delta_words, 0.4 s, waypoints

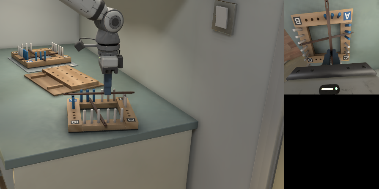R -89 419 1109, 0 100 0, -21 0 98, 7. Base. Camera 1303, 2 36 93, 100 -5 0

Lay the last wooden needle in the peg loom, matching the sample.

R down 4 tipaway 0 close 7 B500500500
